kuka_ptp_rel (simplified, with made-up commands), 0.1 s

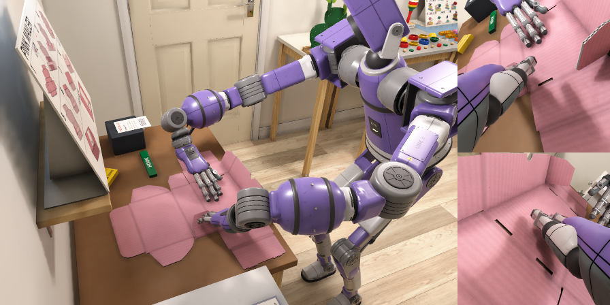R joints 97 18 -52 38 92 -88 -93, 610 -120 782, 2 4 -100, -24 97 4, 31, tips 55 104 75, 27 144 96, 4 156 99, -18 145 97. L joints 108 33 -78 57 105 -70 -61, 627 164 823, -2 9 -100, -20 97 10, 29, tips 56 -104 74, 26 -141 100, 5 -154 101, -18 -145 97. Torso joints 348. Base. Camera 892 691 1538, -35 -73 -59, -91 41 2

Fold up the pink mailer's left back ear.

R: PTP_REL {A1 0.01, A2 -0.02, A3 0.00, A4 -0.05, A5 0.00, A6 0.00, A7 -0.03}
R: GRIP(15.9)
L: PTP_REL {A1 1.72, A2 1.48, A3 0.27, A4 1.28, A5 -0.35, A6 -2.53, A7 0.88}
L: GRIP(28.8)
